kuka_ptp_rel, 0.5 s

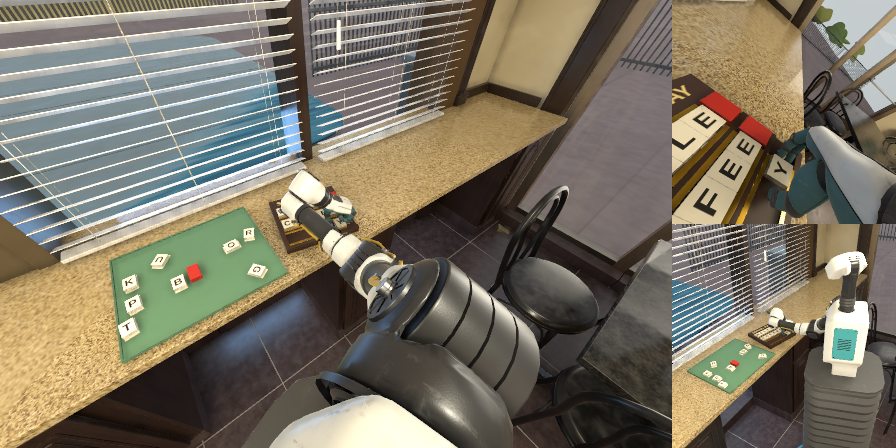R joints 24 33 63 -6 -102 105, 380 -599 36, -1 0 -100, -55 -83 1, 43, tips 14 18 124, 24 75 125, 6 76 126, -10 41 66, -21 39 60. Torso joints 442. Base. Head -56 46. Camera 37 -73 676, 39 -57 -72, -83 -56 0

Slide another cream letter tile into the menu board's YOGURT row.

PTP_REL {A1 0.85, A2 -0.82, A3 3.44, A4 -1.22, A5 -3.63, A6 -1.47}
GRIP(42.9)
